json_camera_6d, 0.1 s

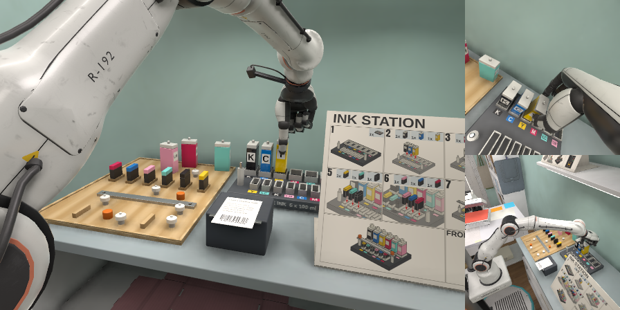R 152 -31 898, -6 95 29, 25 -27 93, 27, tips 21 33 177, 21 99 178, 9 63 89, -14 60 80, -31 59 72. Base. Camera 347, 2 -96 -28
{"arm": {"position": [0.152, -0.031, 0.898], "rotation": [-0.967, -0.128, 0.222, 0.249, -0.268, 0.931], "gripper": 0.027, "thumb": [0.021, 0.033, 0.177], "index": [0.021, 0.099, 0.178], "middle": [0.009, 0.063, 0.089], "ring": [-0.014, 0.060, 0.080], "little": [-0.031, 0.059, 0.072]}, "base": [0.000, 0.000, 0.000]}

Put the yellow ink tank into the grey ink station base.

{"arm": {"position": [0.152, -0.024, 0.900], "rotation": [-0.967, -0.128, 0.222, 0.249, -0.268, 0.931], "gripper": 0.012, "thumb": [0.022, 0.043, 0.175], "index": [0.022, 0.090, 0.176], "middle": [0.009, 0.063, 0.089], "ring": [-0.014, 0.061, 0.080], "little": [-0.030, 0.059, 0.073]}, "base": [0.000, 0.000, 0.000]}
